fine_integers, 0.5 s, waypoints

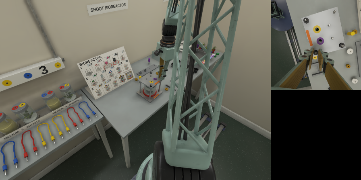R 456 -479 176, -1 0 -100, 93 -36 -1, 17. Base. Camera 41 155 738, 54 -48 -69, -67 -74 0
45584,-47950,17551,-25844,-17789,57,1684,0,0,0

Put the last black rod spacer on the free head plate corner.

45625,-48050,18543,-25906,-17700,53,3184,1,6,0
